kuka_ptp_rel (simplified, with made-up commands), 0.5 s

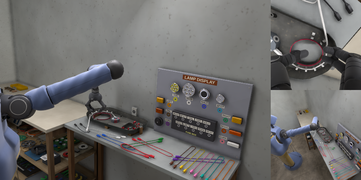R joints -21 112 13 108 -68 12 53, 639 -662 90, 14 -2 -99, 42 91 4, 39, tips 0 -33 159, 15 30 161, -15 29 161. Torso joints 594. Base. Camera -1273 -595 832, 94 -19 -28, -19 -98 4

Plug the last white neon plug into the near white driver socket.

PTP_REL {A1 9.91, A2 -7.70, A3 -2.75, A4 6.70, A5 -5.90, A6 -6.68, A7 -1.26}
GRIP(26.4)
SET_thumb({thumb_x 0.0, thumb_y 5.2, thumb_z -0.8})
SET_index({index_x 0.0, index_y -0.9, index_z -1.4})
SET_middle({middle_x 0.0, middle_y 0.9, middle_z -0.1})
